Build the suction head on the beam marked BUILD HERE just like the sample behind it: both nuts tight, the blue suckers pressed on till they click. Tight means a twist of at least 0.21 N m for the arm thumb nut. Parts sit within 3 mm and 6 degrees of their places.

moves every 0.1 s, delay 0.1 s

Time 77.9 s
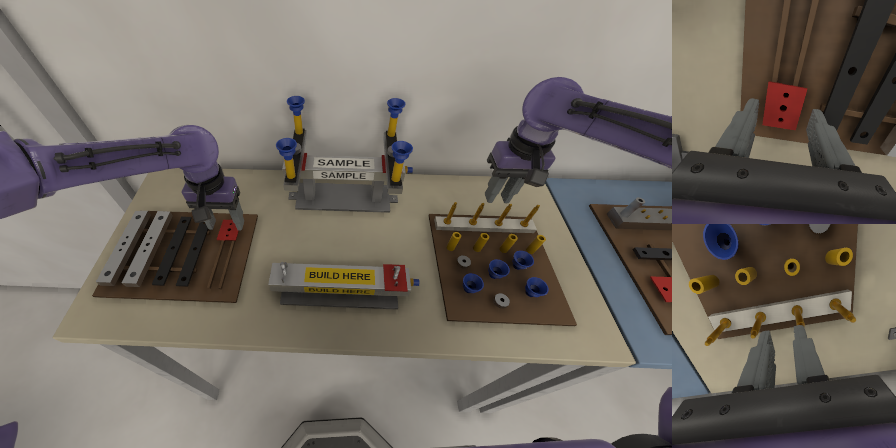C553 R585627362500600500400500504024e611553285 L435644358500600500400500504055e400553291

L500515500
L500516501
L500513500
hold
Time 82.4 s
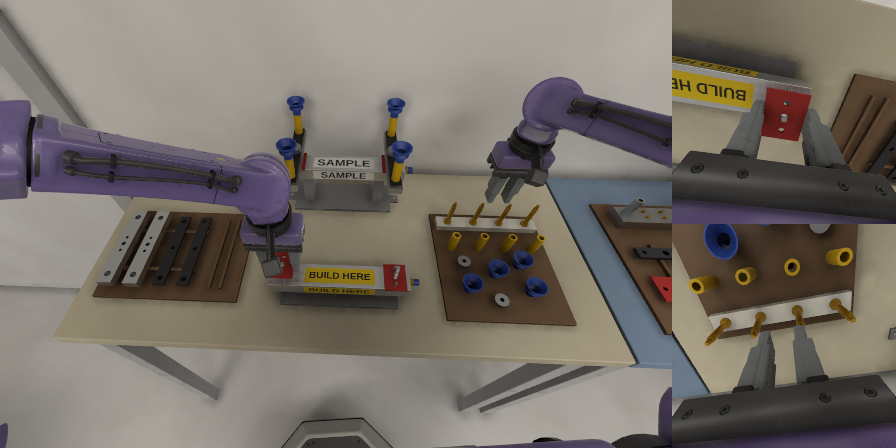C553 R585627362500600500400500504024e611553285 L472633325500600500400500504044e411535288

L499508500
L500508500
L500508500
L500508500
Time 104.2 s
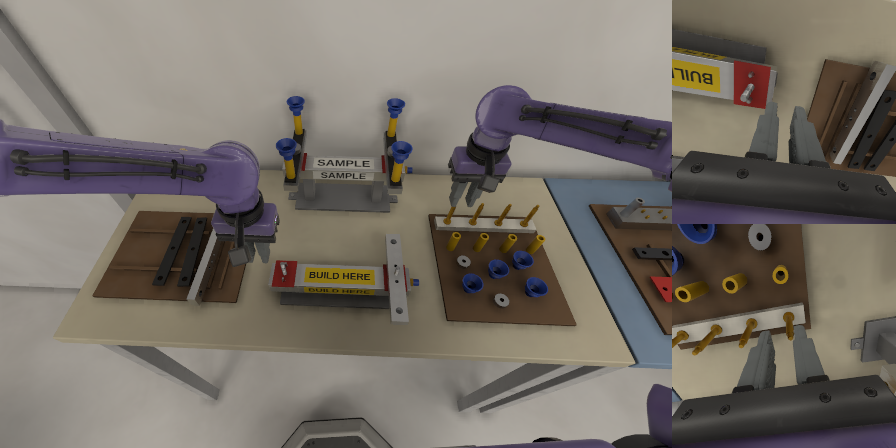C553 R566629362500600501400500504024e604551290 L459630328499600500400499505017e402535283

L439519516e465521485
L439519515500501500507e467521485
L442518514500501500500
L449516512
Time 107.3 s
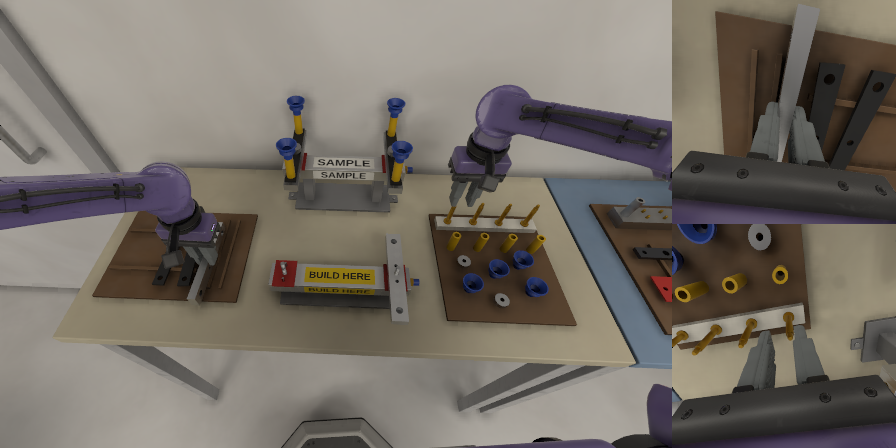C553 R566629362500600501400500504024e604551290 L429647337500600500400500507016e386549278

L496476501500500499500
L492472502500500497500
L484475504500500492500
L476484506499499486500e474517476
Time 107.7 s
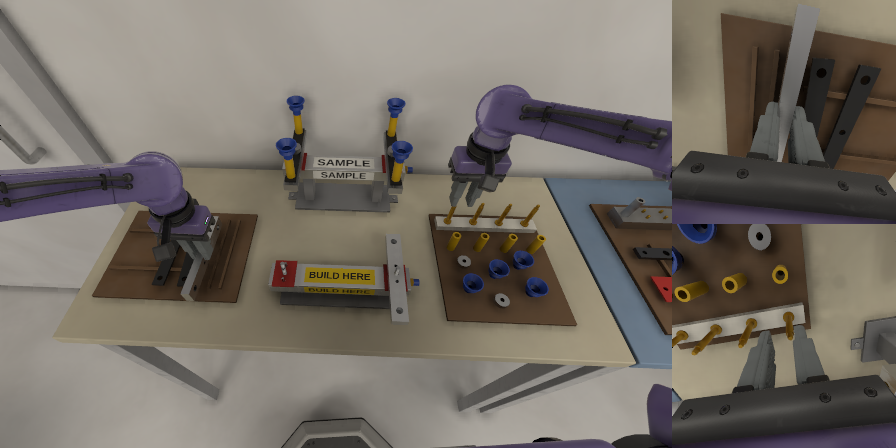C553 R566629362500600501400500504024e604551290 L428640337502600500400502508016e385547276

L467493508499499480500e470528474
L462499509498499476500
L459501510499499474500
L458501510499499473500
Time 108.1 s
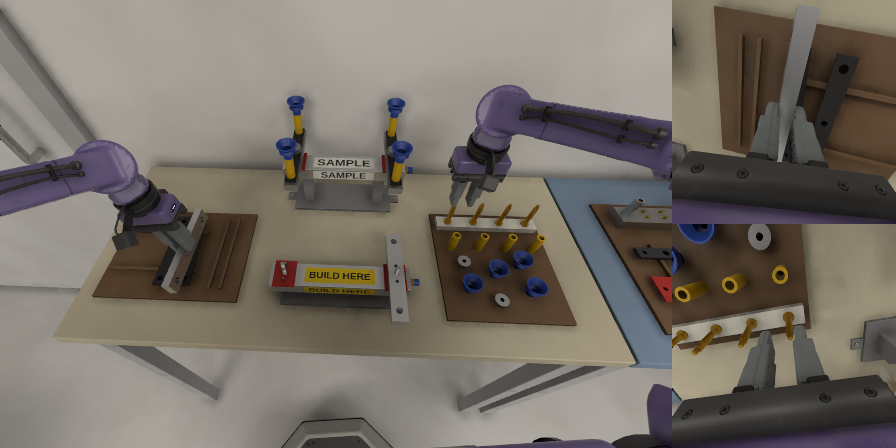C553 R566629362500600501400500504024e604551290 L418638339522598498403522507016e377553269

L458501511499499473500
L458500511499499473500
L458500511499498474500
L459500511499498474500
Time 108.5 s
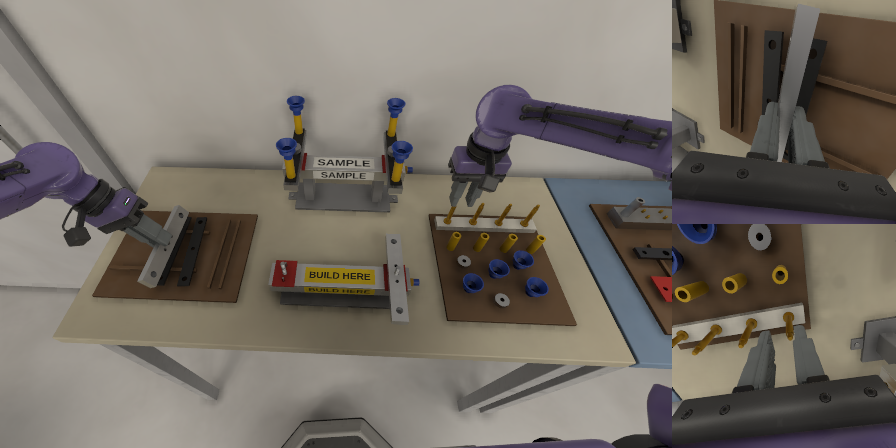C553 R566629362500600501400500504024e604551290 L406638343549587497413549505016e373562265

L465502510500499478500
L471505508500499482500
L481509505500499488500
L489513503
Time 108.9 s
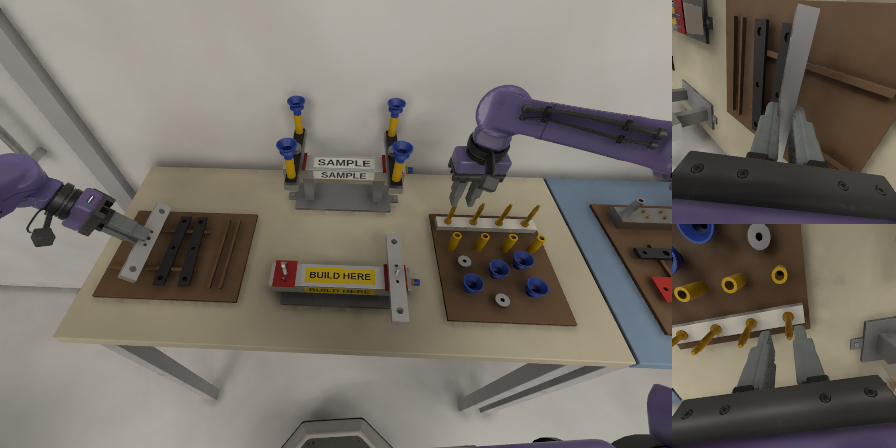C553 R566629362500600501400500504024e604551290 L395639345568573497427568504016e375569270

L495511501
hold
hold
hold
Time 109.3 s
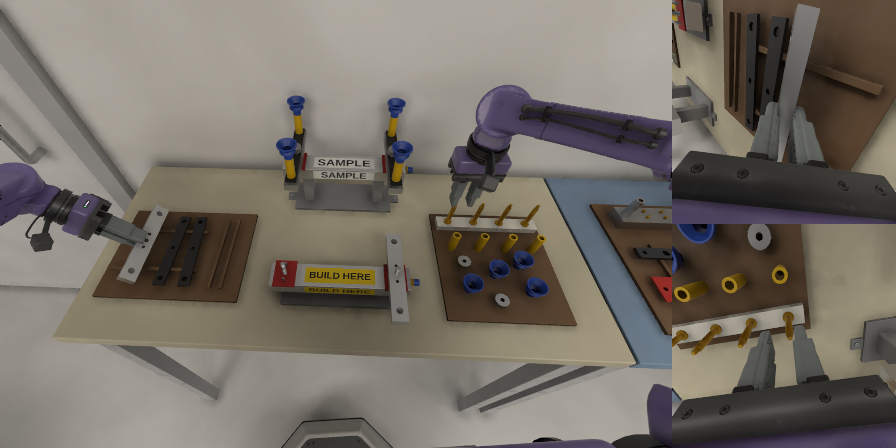C553 R566629362500600501400500504024e604551290 L393642346571571497429571503016e376572273

hold
L500502500
L500504500
L500505500
L500505500
hold
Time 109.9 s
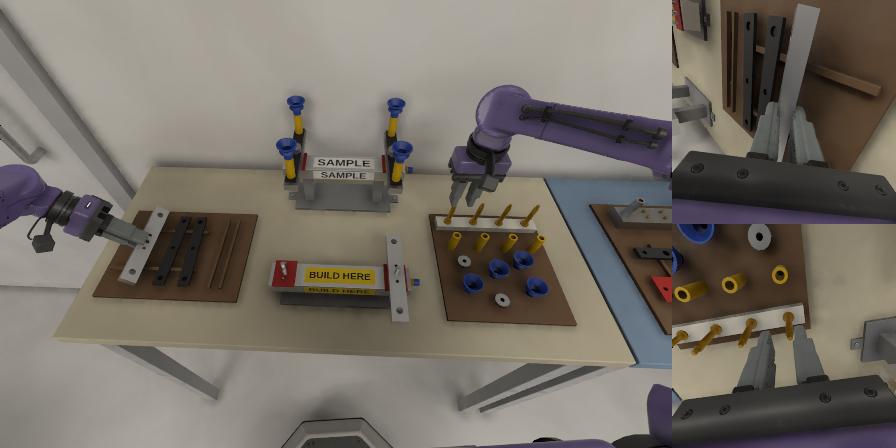C553 R566629362500600501400500504024e604551290 L393644346571571497429571503016e377573273

L500502499
hold
L501501499500500500514
L501501499500501500511
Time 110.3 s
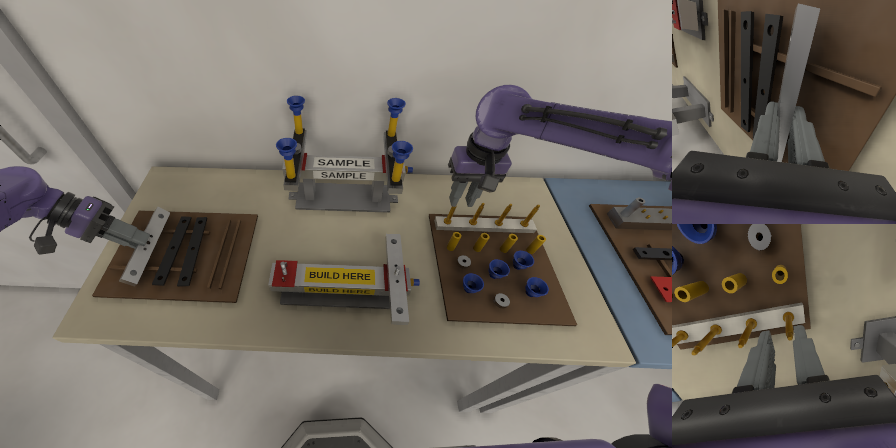C553 R566629362500600501400500504024e604551290 L393645346571571497429571503016e377573274

hold
L500500500
L500499500500500500510
hold
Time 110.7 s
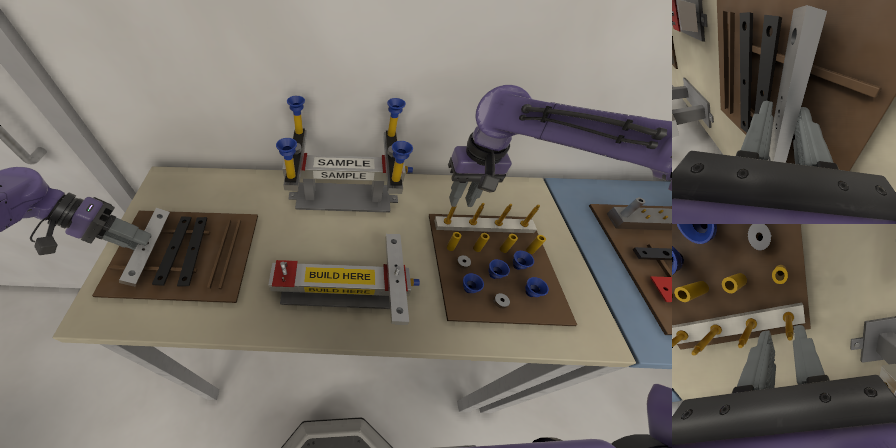C553 R566629362500600501400500504024e604551290 L393645346571571497429571503027e377574274

hold
hold
L500500500500500500509
hold
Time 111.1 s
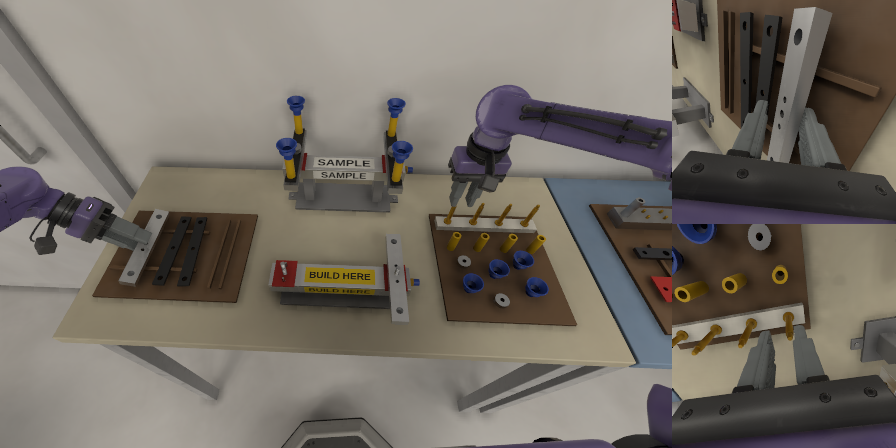C553 R566629362500600501400500504024e604551290 L393645346571571497429571503037e377573274

hold
L496500500
L492500500
L488499500
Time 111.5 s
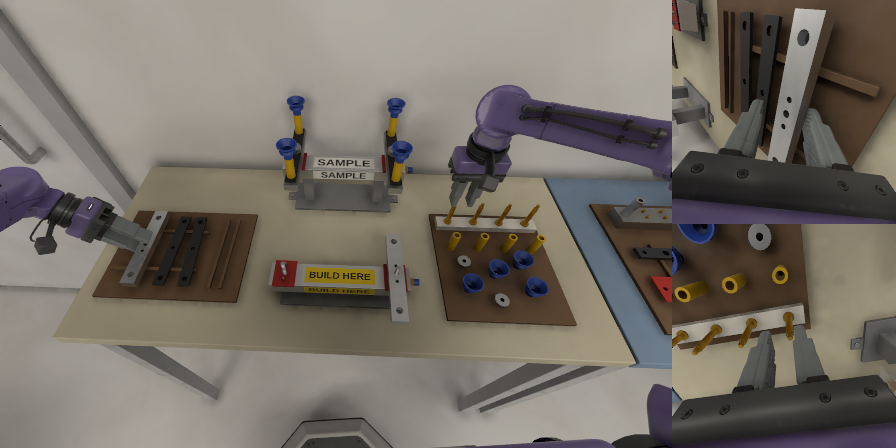C553 R566629362500600501400500504024e604551290 L393645346571571497429571503046e377574274

L486497500
L487488500
L491480500
L496478500500500503500
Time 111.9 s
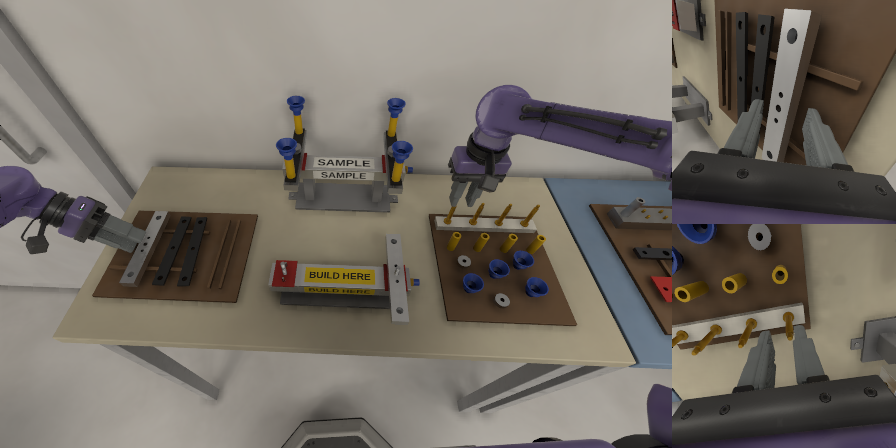C553 R566629362500600501400500504024e604551290 L389644346571571497429571503046e378574275

L500483500500500505500
L502490500500500508500
L502496500500500510500
L501498500501500512500e493490489
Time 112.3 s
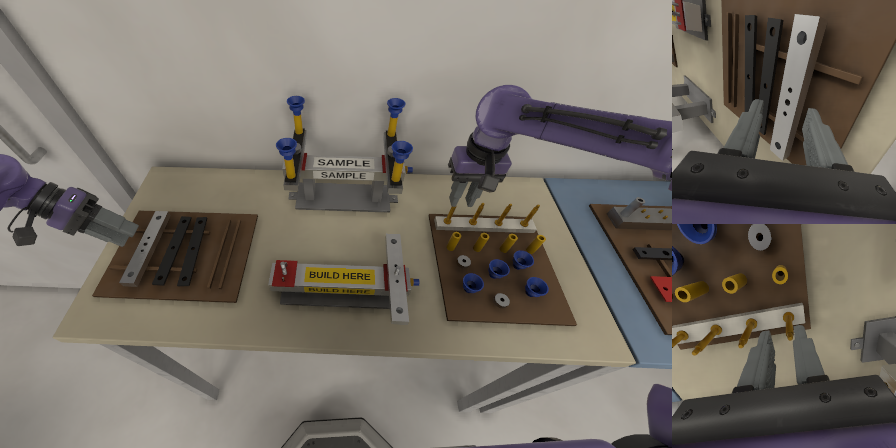C553 R566629362500600501400500504024e604551290 L388638346568574497427568503046e376571273

L501500500501500513503
L502500500501500515500
L502501500501500517495
L503501500501500520500
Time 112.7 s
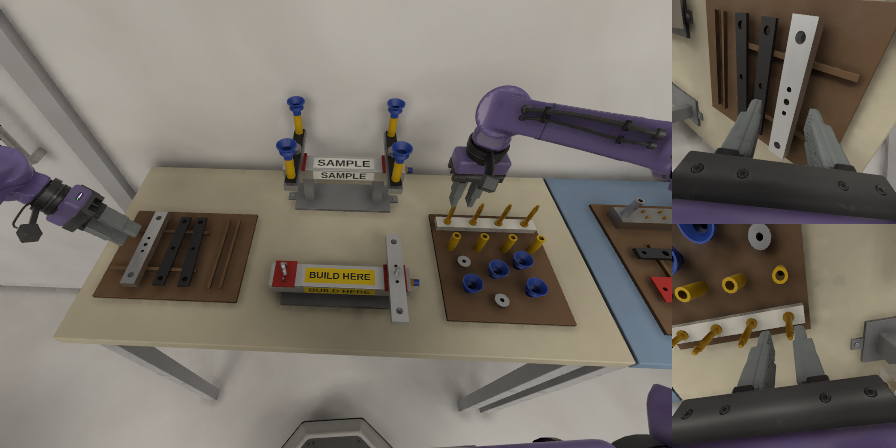C553 R566629362500600501400500504024e604551290 L388638346558582497418558504049e374568270

L503502500501500523500
L504501499501500525500
L503501499501500526500
L503500500501500525500
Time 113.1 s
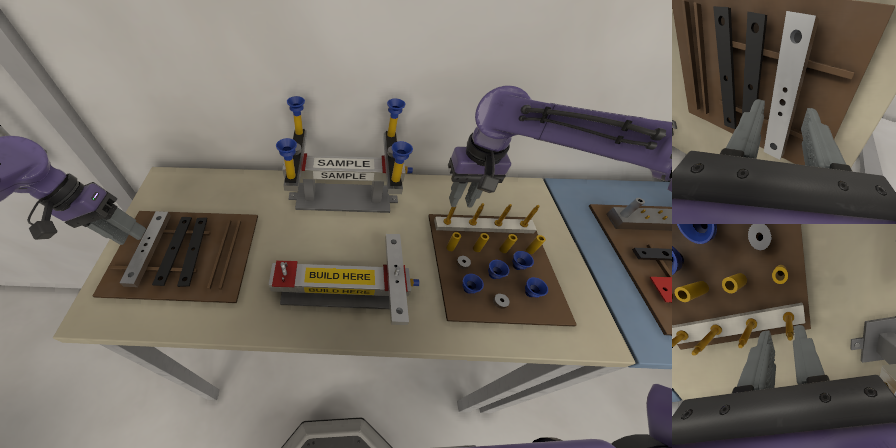C553 R566629362500600501400500504024e604551290 L389639346538593498407538504044e374562267

L502500500501500523503
L502500500501501520500
L502500500501500516500
L501500500501501512500
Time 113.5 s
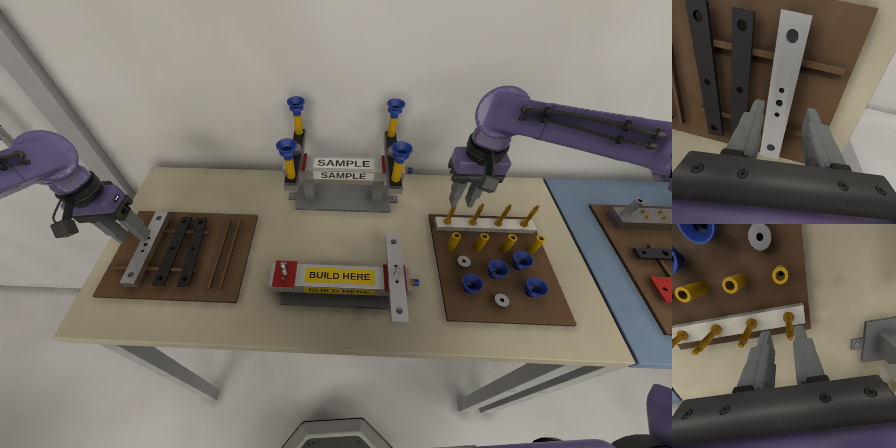C553 R566629362500600501400500504024e604551290 L390639346513599499401513504044e375557268

L501501500501500509503
L501504500500500506503
L502507500500500504495
hold
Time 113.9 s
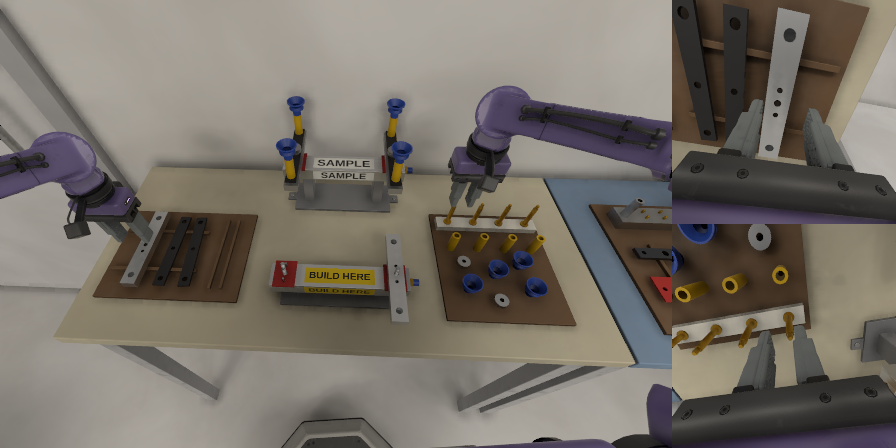C553 R566629362500600501400500504024e604551290 L390640346502600500400502505047e377554269

L501504500
hold
hold
L500500499
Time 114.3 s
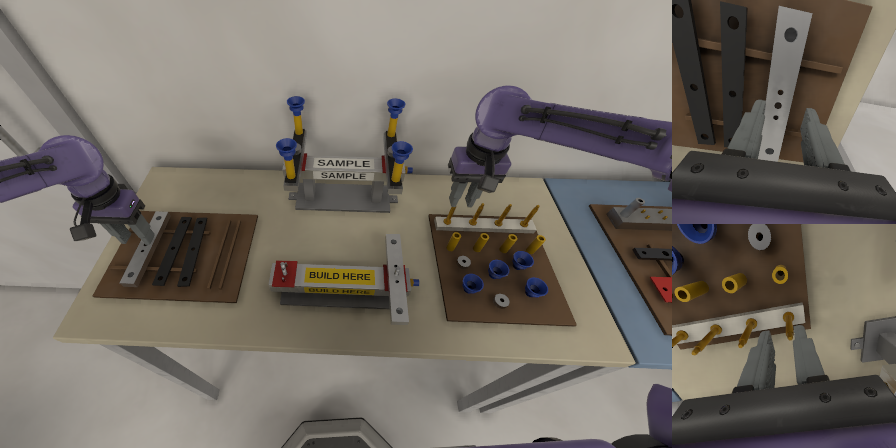C553 R566629362500600501400500504024e604551290 L391641346500600500400500505042e377554270

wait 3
L502503500
L503507500
L505515499
L506520499e501509505
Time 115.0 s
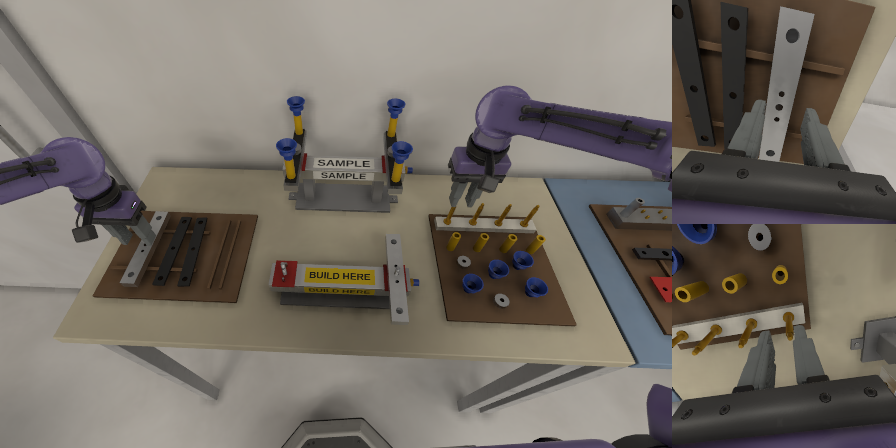C553 R566629362500600501400500504024e604551290 L391642346500600500400500505042e377554270

L505521499
L503517499
L501511500
hold
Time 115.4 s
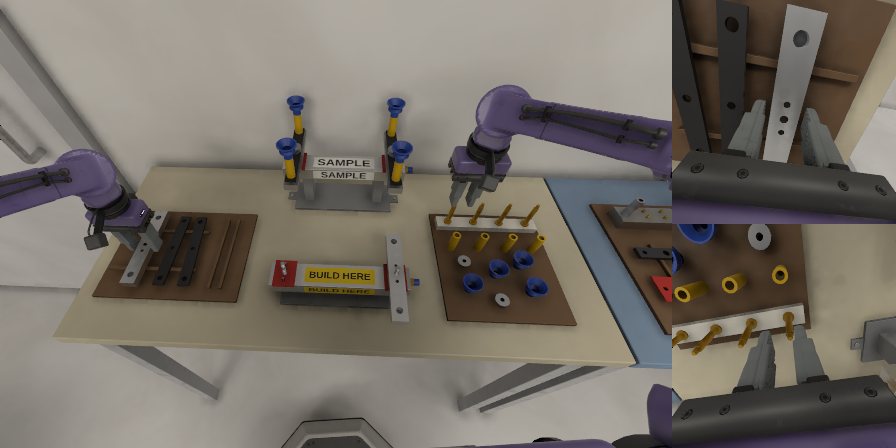C553 R566629362500600501400500504024e604551290 L393648346500600500400500505042e378556271

hold
hold
hold
L500500499500500500460
L500500499500500500460
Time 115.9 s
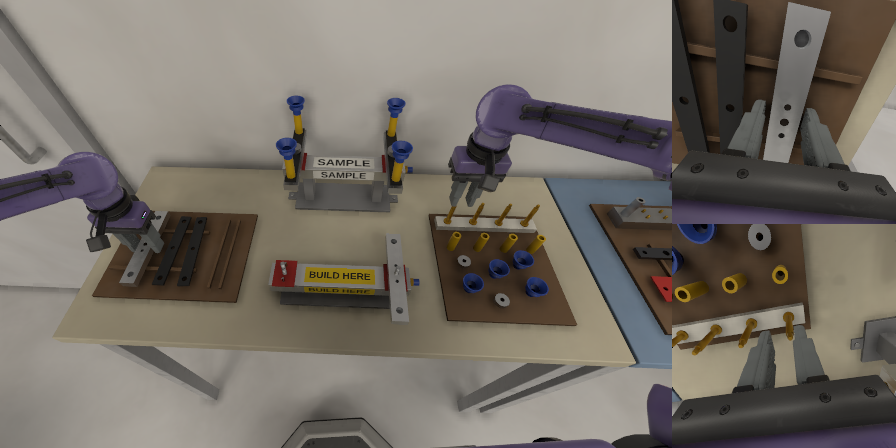C553 R566629362500600501400500504024e604551290 L393649346500600500400500505042e378557272

L500500499500500500470
hold
L500496500
L501490500
L506481499
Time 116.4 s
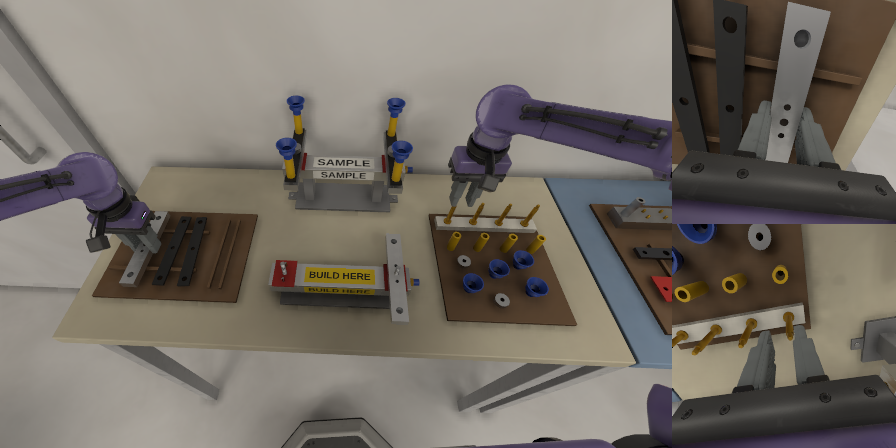C553 R566629362500600501400500504024e604551290 L393649346500600500400500505030e378557272

L516471496
L531468492
L547471487e504481496
L560478484e508481501
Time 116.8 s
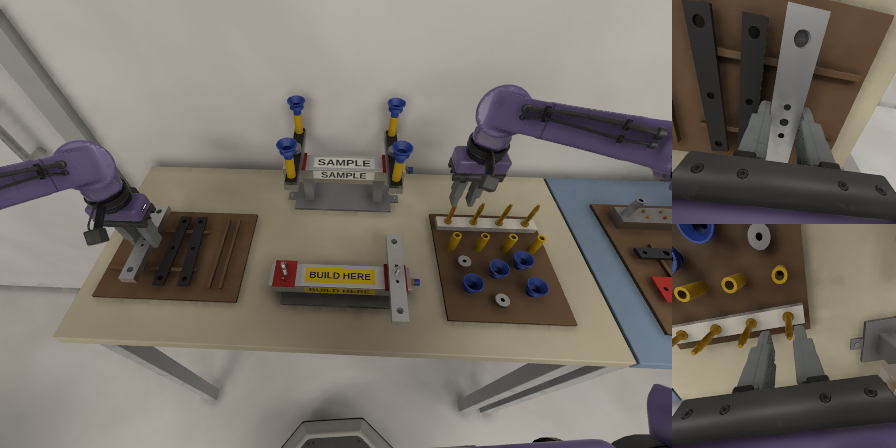C553 R566629362500600501400500504024e604551290 L398641344500600500400500505030e378553270

L568483482e512482506
L571486481e516482511
L572487481
L572487480
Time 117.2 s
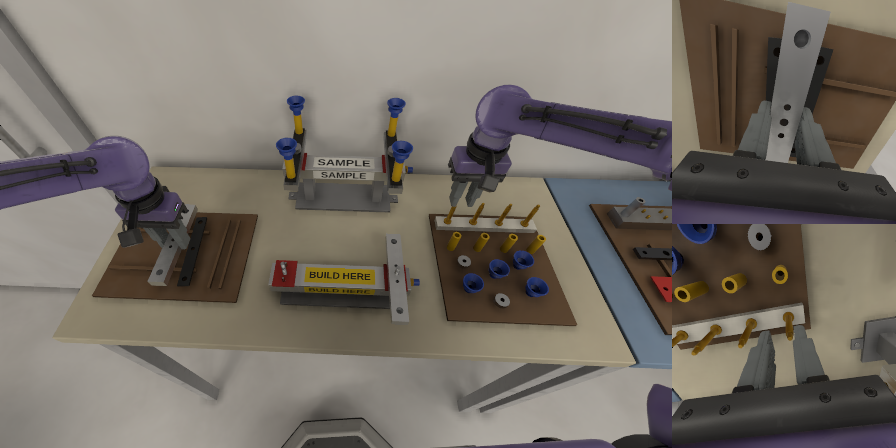C553 R566629362500600501400500504024e604551290 L418636339500600500400500505030e381547271

L572487480
L572487480e532479519
L572487480e534481519
L572487480e537482519
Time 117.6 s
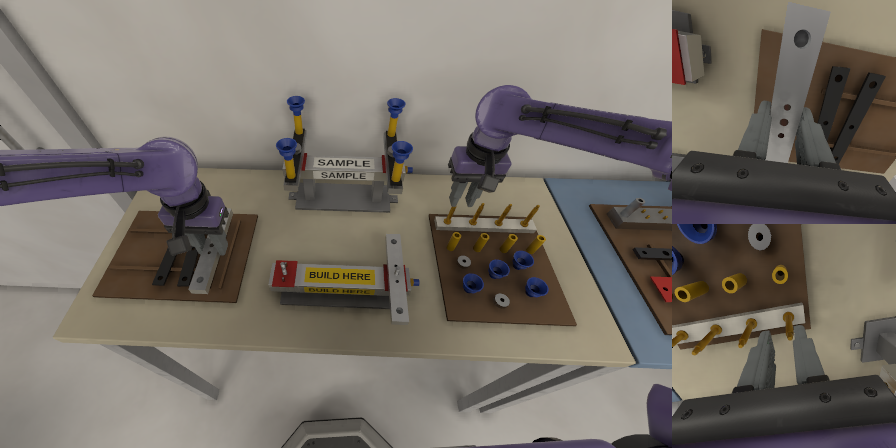C553 R566629362500600501400500504024e604551290 L440632333500600500400500505030e389540276

L572487481e540482519
L569487482e541484518
L562489483e539486515
L549493486e532491512
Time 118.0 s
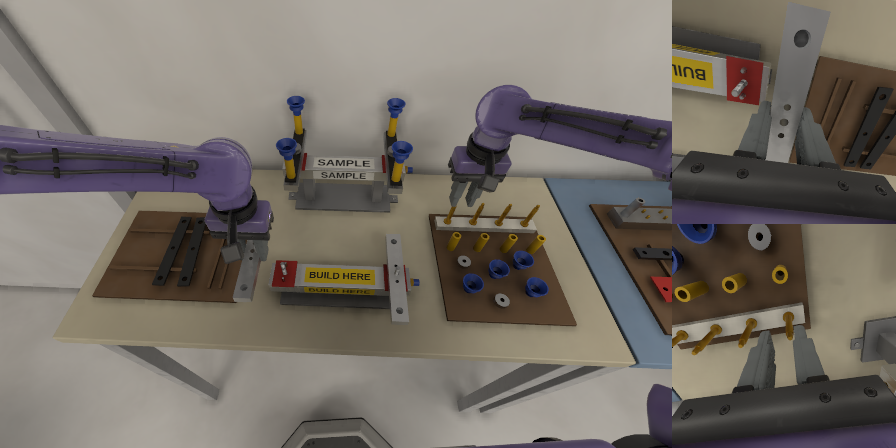C553 R566629362500600501400500504024e604551290 L461628328499600500400499505030e401535282

L533500491
L519503495
hold
hold
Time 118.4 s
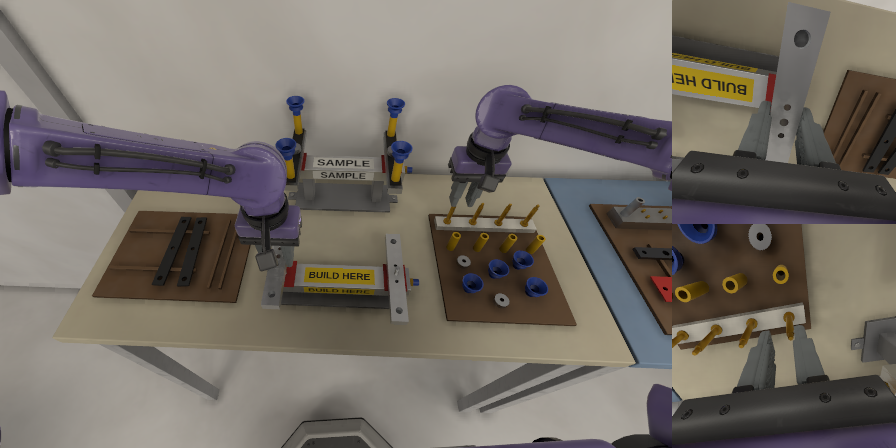C553 R566629362500600501400500504024e604551290 L472628325500600500400500505030e409533285

L501500499
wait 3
L500500500
L500501500
L500502500
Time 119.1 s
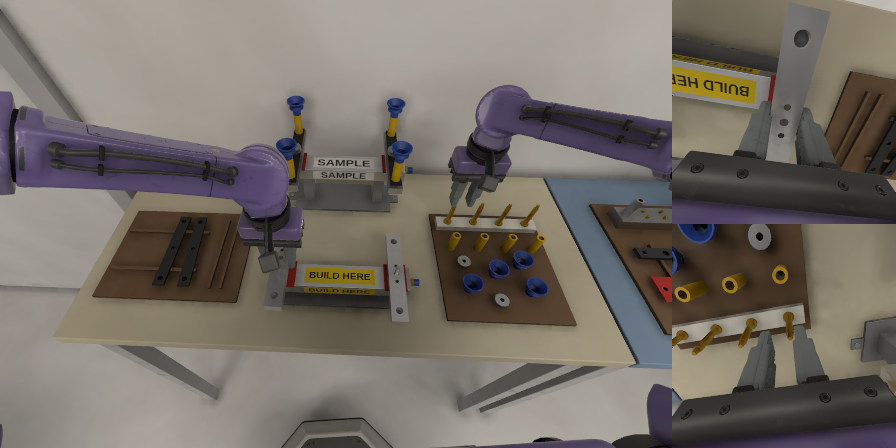C553 R566629362500600501400500504024e604551290 L472629324500600500400500505030e410533286

L500504500
L500506500
L500507500
L499507500
